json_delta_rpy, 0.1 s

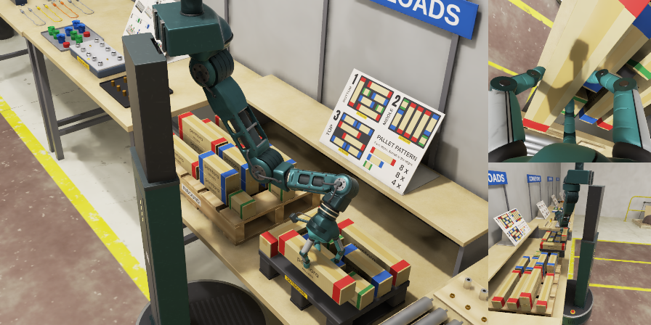R 285 -386 228, -2 -1 -100, 96 28 -2, 66, tips 0 -51 152, 31 18 151, -32 18 151. Base. Camera -377 -1626 1520, 27 78 -56, 94 -33 -1

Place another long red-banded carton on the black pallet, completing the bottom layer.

{"arm": {"position": {"x": 0.9, "y": -0.4, "z": -6.3}, "grip": 0.34, "middle": {"middle_x": 0.0, "middle_y": 1.0, "middle_z": 0.0}}}
